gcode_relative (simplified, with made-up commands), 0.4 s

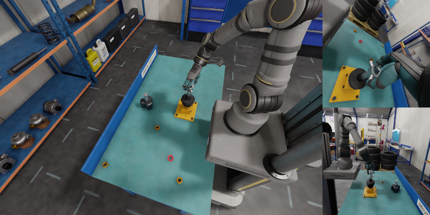R 305 -127 201, 0 0 -100, 50 87 0, 42, tips 12 13 104, 18 67 105, 3 68 105. Base. Camera 266 417 747, 21 -55 -81, -95 -31 -4

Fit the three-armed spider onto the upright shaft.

G91 G1 X-0.2 Y-1.0 Z-10.2 A-0.1 B0.0 C0.5 S26.7
